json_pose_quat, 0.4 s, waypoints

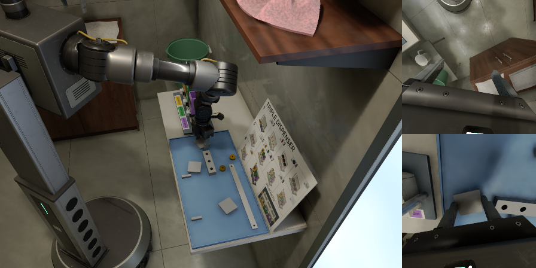R 387 -440 867, 0 0 -100, -48 -88 0, 55. L 540 330 1261, 0 0 -100, 0 100 0, 110. Camera -493 -888 1941, 62 32 -72, 47 -88 1
{"right": {"position": [0.387, -0.440, 0.867], "rotation": [0.000, -0.968, 0.250, 0.000], "gripper": 0.055}, "left": {"position": [0.540, 0.330, 1.261], "rotation": [0.000, 0.000, -1.000, 0.000], "gripper": 0.110}}

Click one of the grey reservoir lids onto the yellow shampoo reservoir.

{"right": {"position": [0.386, -0.439, 0.874], "rotation": [0.001, -0.968, 0.250, -0.001], "gripper": 0.044}}
